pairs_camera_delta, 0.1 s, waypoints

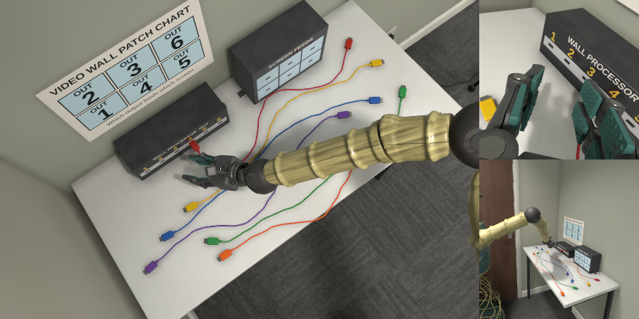R -121 29 1151, -76 -5 64, 28 -92 26, 46. Base. Camera 1185, -8 -32 -94

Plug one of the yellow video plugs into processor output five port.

position x=-2 y=+18 z=-2 rotation rx=-1.5 ry=-3.4 rz=-13.1 | base forward=-1 left=+0 turn_left=+0.0
